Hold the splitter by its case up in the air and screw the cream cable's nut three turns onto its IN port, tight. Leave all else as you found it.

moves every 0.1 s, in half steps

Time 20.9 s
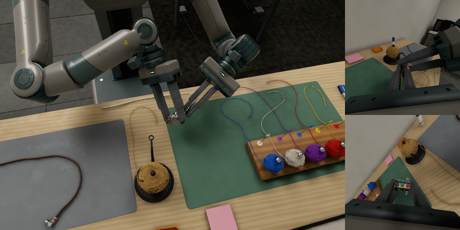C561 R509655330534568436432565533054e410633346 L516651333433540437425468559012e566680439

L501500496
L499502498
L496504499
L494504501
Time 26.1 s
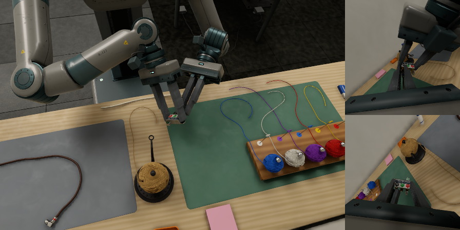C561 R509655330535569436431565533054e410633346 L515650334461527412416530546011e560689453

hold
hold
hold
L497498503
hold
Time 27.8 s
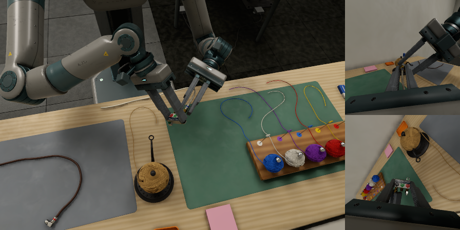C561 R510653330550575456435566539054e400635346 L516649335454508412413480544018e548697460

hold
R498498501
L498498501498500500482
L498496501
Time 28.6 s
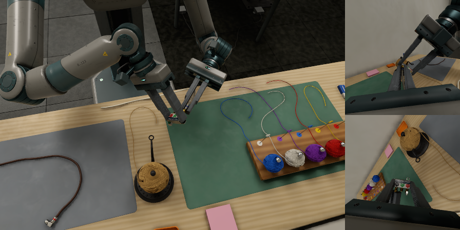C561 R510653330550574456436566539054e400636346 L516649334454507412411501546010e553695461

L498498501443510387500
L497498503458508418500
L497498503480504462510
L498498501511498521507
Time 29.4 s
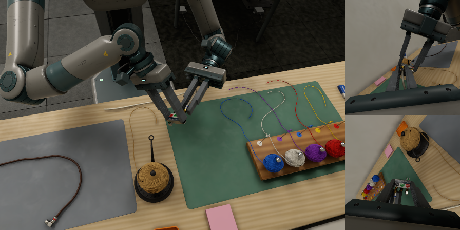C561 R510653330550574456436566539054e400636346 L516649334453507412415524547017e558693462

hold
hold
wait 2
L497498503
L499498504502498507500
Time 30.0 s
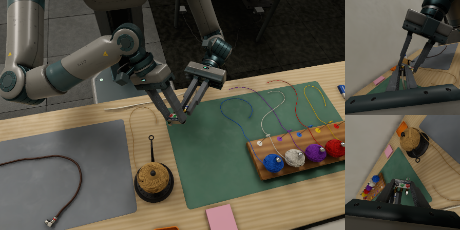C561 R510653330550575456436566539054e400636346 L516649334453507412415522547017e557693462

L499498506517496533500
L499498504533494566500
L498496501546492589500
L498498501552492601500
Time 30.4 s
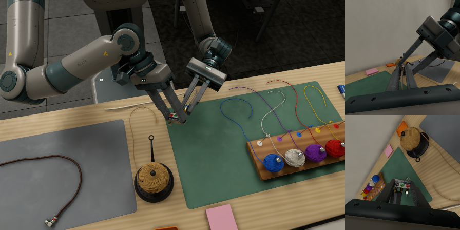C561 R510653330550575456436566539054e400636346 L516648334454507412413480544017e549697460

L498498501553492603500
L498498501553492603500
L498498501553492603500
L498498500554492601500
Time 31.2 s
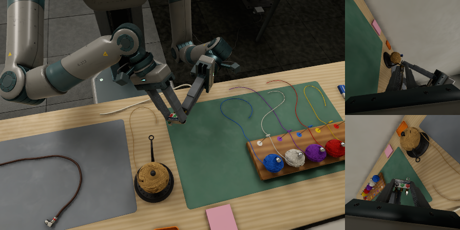C561 R510653330550574456436566539054e400636346 L516649334453507412487401499015e521702450

L500498502486502472500
L500498502459506422500
L500498502442508389500
L500496502435510375500
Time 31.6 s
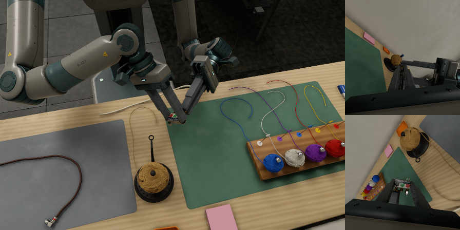C561 R510653330550575456436566539054e400636346 L516649334454507412447418521011e529701453

L500496502434510373500
L497496503436510373500
L497498503436510373500
L497498503434512373500
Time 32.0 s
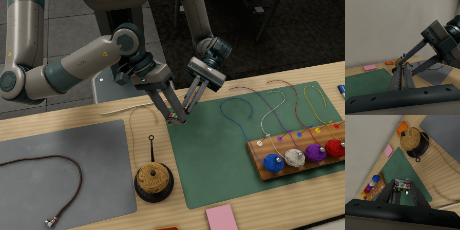C561 R510653330550575456436566539054e399636346 L516649334454507411411487544010e546698460

L498498501434512373500
L500498502438512380500
L500498502457508415500
L497498503481504460510
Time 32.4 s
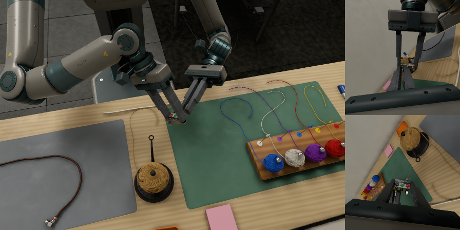C561 R510653330550575456436566539054e400636346 L516649334454507412427553543010e564690463

L498498501512498526507
L498496501539494577500
L498498501556492610500
L498498501563490622500
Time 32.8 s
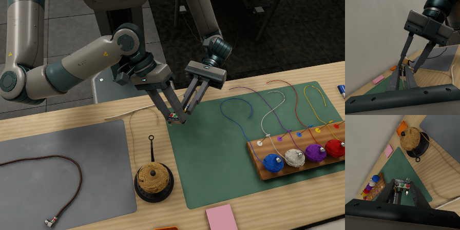C561 R510653330550575456436566539054e400636346 L516648334454507412412509547017e556694462

L498500501566490625500
L498498501566490627500
L498498501566490627500
L498498501564490627500
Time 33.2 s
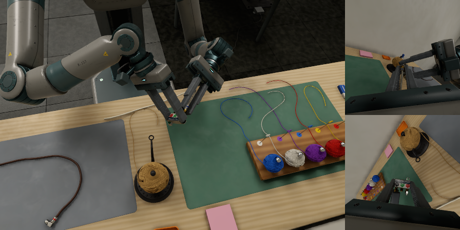C561 R510653330550575456436566539054e400636346 L516648334453507412433432530017e537700457

L498498501565490625500
L498498501562490618500
L498498501545492585500
L498498501522496538483
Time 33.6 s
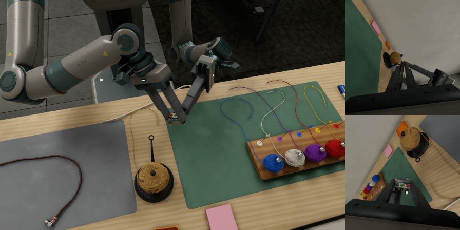C561 R510653330550574456436566539054e400636346 L516648334454507412486401500017e521702450

L500498502488502474500
L500498502461506423500
L500498502442508389500
L500498502437510378500
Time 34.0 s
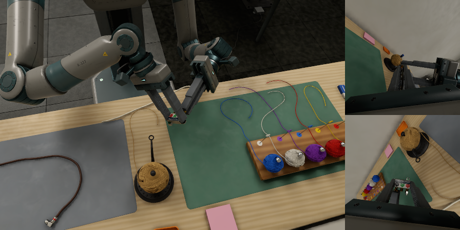C561 R510653330550575456436566539054e400636346 L516649334454507412447418521011e529701453

L500496502434510373500
L498496501434510373500
L498498501434510373500
L498498501434512373500
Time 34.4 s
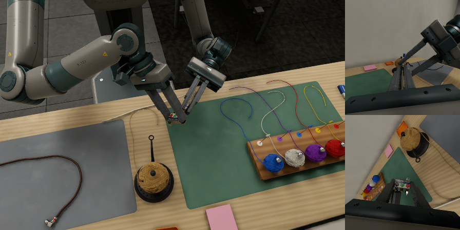C561 R510653330550574456436566539054e399636346 L516649334454507411412487545010e546698460

L498496501436512373500
L498496501438510380500
L497496503457508415500
L497498503480504462510
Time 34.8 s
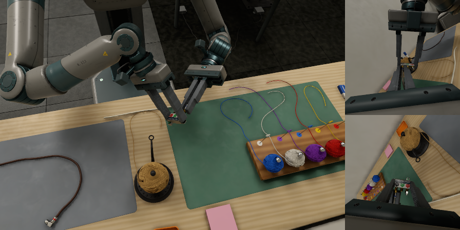C561 R510653330550574456436566539054e399636346 L516649334454507411427553542010e563690463

L498498501512500526507
L498498501539494577500
L498498501556492608500
L498498501563490622500
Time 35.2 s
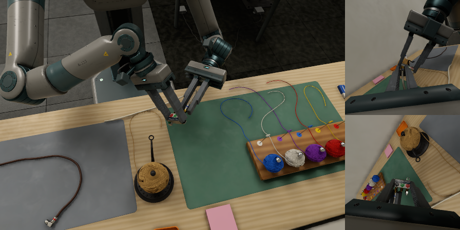C561 R510653330550575456436566539054e400636346 L516648334453507412412509547017e556694462

L498498501565490625500
L498500501566490627500
L498498501566490627500
L498498501566490627500
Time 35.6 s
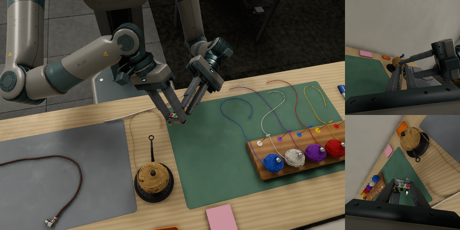C561 R510653330550575456436566539054e400636346 L516648334453507412433432530017e537700457

L498498500566488625500
L498498500562490618500
L498498501543492585500
L498498501520496538483
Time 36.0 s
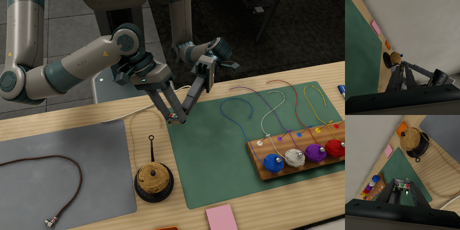C561 R510653330550574456436566539054e400636346 L516648334453507412486401500017e521702450

L500498502488502474500
L500498502461506423500
L500498502444508390500
L500498502437510378500e594488537
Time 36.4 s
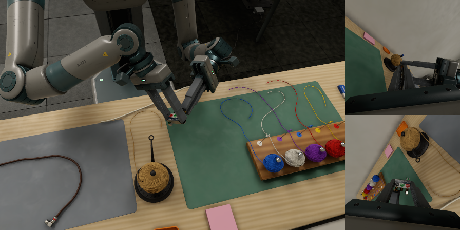C561 R510653330550575456436566539054e400636346 L516649334454507412447418521010e529701453

L500496502434510373500
L498496501434510373500
L498498501434510373500
L500498502434510373500
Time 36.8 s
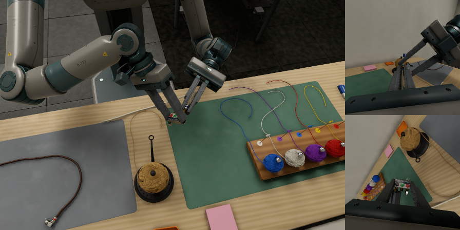C561 R510653330550574456436566539054e399636346 L516649334454507411412487545010e545698459

L500498502436512373500
L500496502438510380500
L497496503457508415500
L497498503476504455500
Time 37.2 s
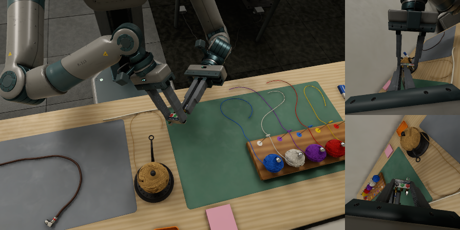C561 R510653330550574456436566539054e400636346 L516649334454507411427553542010e562690463

L497498503492502484500
hold
hold
L498496501
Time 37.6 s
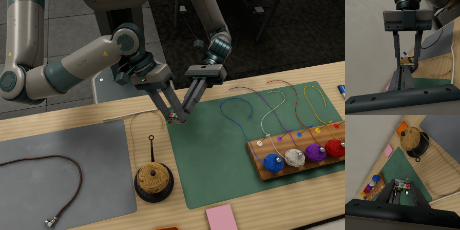C561 R510653330550574456436566539054e400636346 L516649334454507412429557542010e564689464

L498496501504500507510
L498496501521498542507
L498498501540494582500
L498500501556492610500
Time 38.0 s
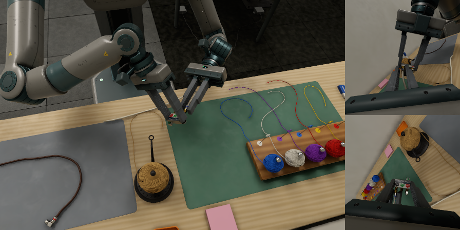C561 R510653330550575456436566539054e400636346 L516648334454507412416529546020e559692463

L496500501563490622500
L498498501565490625500
L498498501566490625500
L498498501566490625500
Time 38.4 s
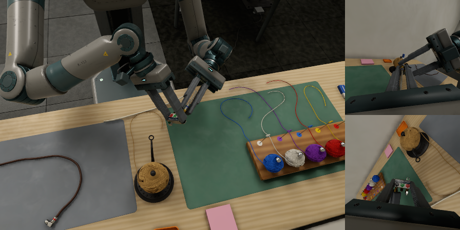C561 R510653330550575456436566539054e400636346 L516649334453507412422449537017e541699458

L498498501566490627500
L498498500566488627500
L498498500562490620500
L498498501543492585500
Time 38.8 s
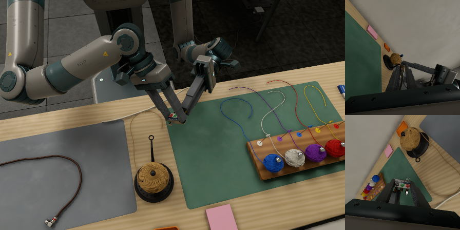C561 R510653330550574456436566539054e400636346 L516648334453507412478403505017e523702451

L498498501520496538483
L500498502488502474500
L500496502461506423500
L501498502444508390500
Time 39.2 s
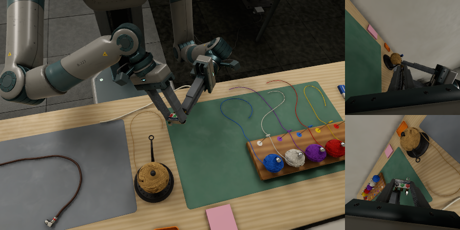C561 R510653330550574456436566539054e400636346 L516649334454507412463408512011e524702451

L500498502437510378500
L500498502434510373500
L500496502434510373500
L500496502434510373500
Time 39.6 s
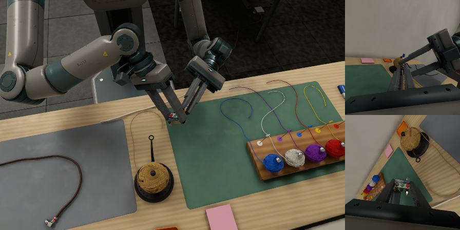C561 R510653330550574456436566539054e400636346 L516649334454507412415466541010e541699458

L498496501434510373500
L498496501434512373500
L497496503438510380500
L497498503457508415500
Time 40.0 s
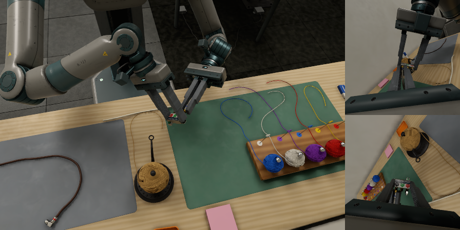C561 R510653330550574456436566539054e399636346 L516649334454507411422545544010e559692462

L497498503480504462510
L498496501512500526507
L498498501539494575500
L498500501556492608500
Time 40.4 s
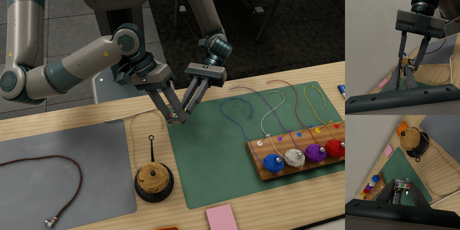C561 R510653330550575456436566539054e400636346 L516648334454507412416529546017e560692462

L498500501563490622500
L498498501564490627500
L498498501566490627500
L498498501566490627500
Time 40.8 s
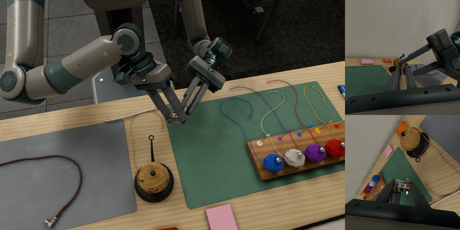C561 R510653330550575456436566539054e400636346 L516648334453507412423449537017e541699458

L498498501566488625500
L498498500566488625500
L498498501562490618500
L498498501543492585500
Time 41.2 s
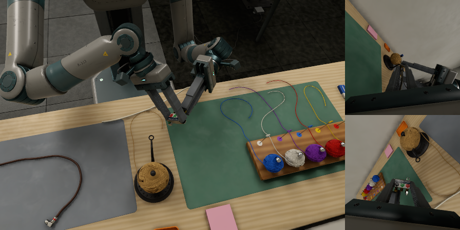C561 R510653330550574456436566539054e400636346 L516648334453507412477403504017e524702451

L498498501519496540483
L500498502488502474500
L500498502461506423500
L500498502444508390500
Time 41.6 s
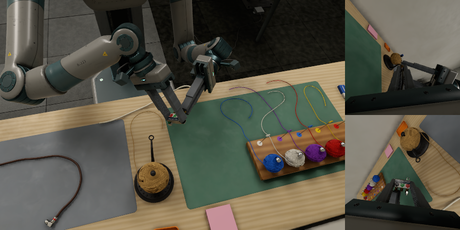C561 R510653330550574456436566539054e400636346 L516649334454507412463408512011e524702451

L500498502437510378500e596490538
L500498502434510373500
L500496502434510373500
L500496502434510373500
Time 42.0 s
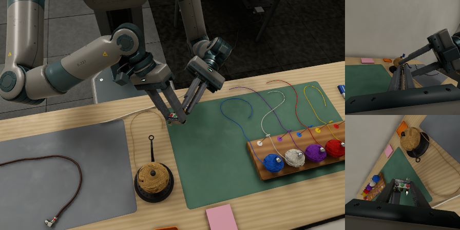C561 R510653330550574456436566539054e400636346 L516649334454507411415466541010e540699458

L500496502434512373500
L498496501434512373500
L497498503438510380500
L497498503457508415500
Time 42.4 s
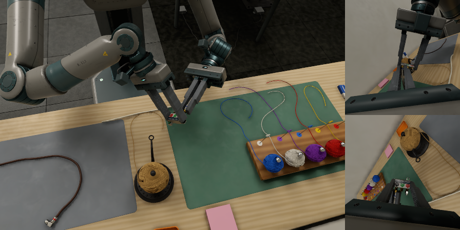C561 R510653330550574456436566539054e400636346 L516649334454507411422545544010e559692462

L497498503481504460510
L498496501512500526507
L498496501539494577500
L498496501556492610500
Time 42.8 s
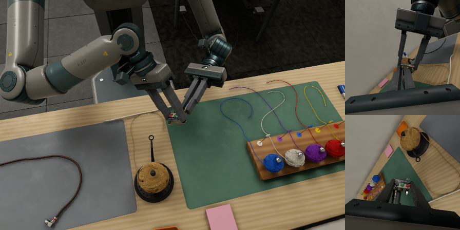C561 R510653330550574456436566539054e400636346 L516649334454507412416529546010e559692462

L498496501563490622500
L498498501564490627500
L498500501564490627500
L498500501564490627500
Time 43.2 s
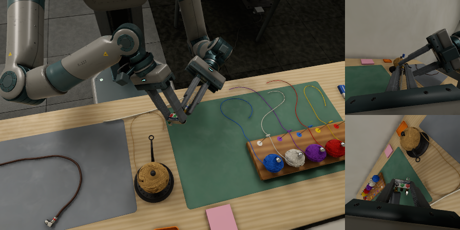C561 R510653330550575456436566539054e400636346 L516648334453507412422449537017e541699458

L498498501566490627500
L498498501566490627500
L498498501563490620500
L498498501545492585500
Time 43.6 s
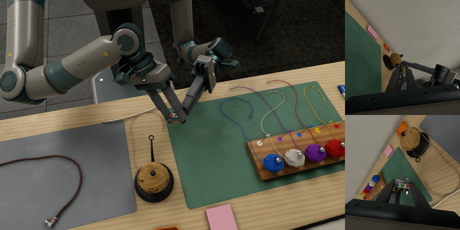C561 R510653330550575456436566539054e400636346 L516648334453507412478403504017e523702451

L498498501522496538483
L498498501488502474500
L500498502459506422500
L500498502442508389500
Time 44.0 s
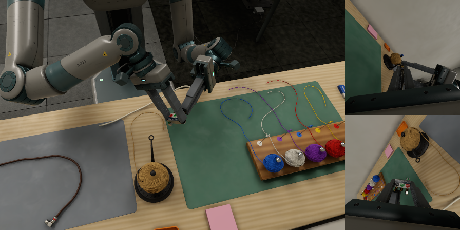C561 R510653330550574456436566539054e400636346 L516649334453507412463408512011e523702451

L500498502435510377500e594488537
L500496502434510373500
L500496502434510373500
L500496502434510373500
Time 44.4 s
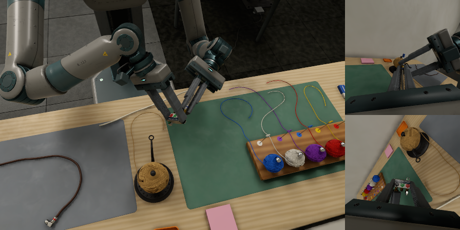C561 R510653330550574456436566539054e400636346 L516649334454507412415466541011e540699457

L498496501434510373500
L498496501434510373500
L498496501438510380500
L498498501457508415500
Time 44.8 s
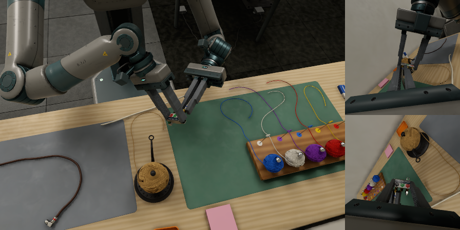C561 R510653330550574456436566539054e399636346 L516649334454507411422545544011e558693462

L497498503476506455500
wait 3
L498496501500500500500
hold
hold
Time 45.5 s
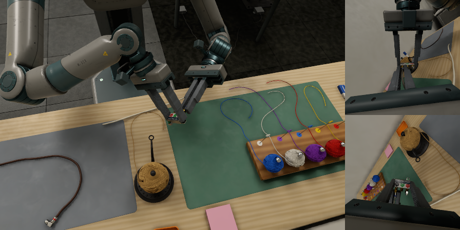C561 R510653330550574456436566539054e400636346 L516649334454507412429557542011e563690463

hold
L498496501521498542510
L498496501542494582506
L496498501559492615500
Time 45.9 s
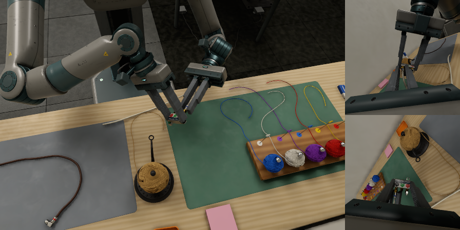C561 R510653330550575456436566539054e400636346 L516648334453507412416529546017e558693462

L496500501563490622500
L498500501565490625500
L498498501565488625500
L500498502566488627500
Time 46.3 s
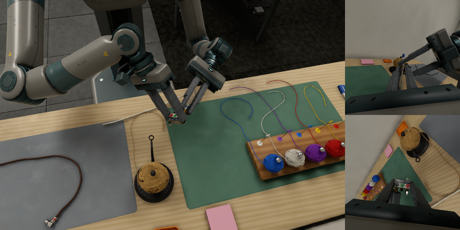C561 R510653330550575456436566539054e400636346 L516648334453507412422449537017e540699458

L498498501566490627500
L498498500566490627500
L498498500562490620500
L498498500545492585500
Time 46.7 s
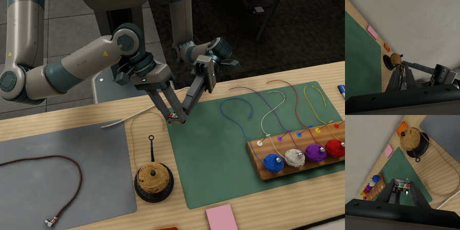C561 R510653330550574456436566539054e400636346 L516648334453507412478403505017e522702451

L498498501522496538483
L500498502488502474500
L500498502459506422500
L500498502442508389500
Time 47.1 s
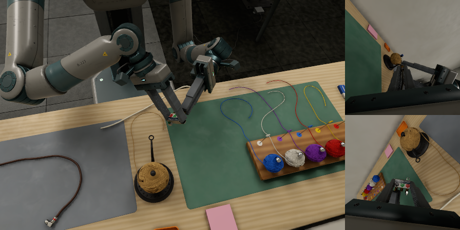C561 R510653330550574456436566539054e400636346 L516649334454507412463408512011e523702451

L500498502437510378500
L500496502436510373500
L500496502434510373500
L500498502434510373500
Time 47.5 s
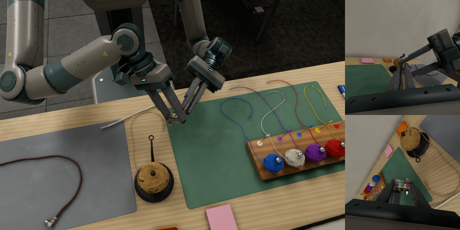C561 R510653330550574456436566539054e400636346 L516649334454507412415466541011e540699457

L498498501434512373500
L498498501434512373500
L497496503438510380500
L497496503457508415500
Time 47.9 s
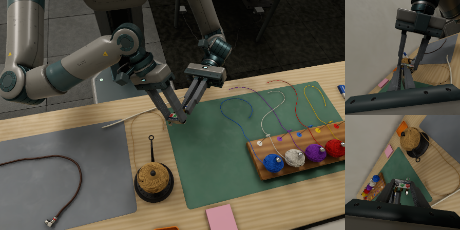C561 R510653330550574456436566539054e400636346 L516649334454507411422545544011e558693462

L497496503481504460510
L498498501512500526506
L498498501539494577500
L498500501556492610500
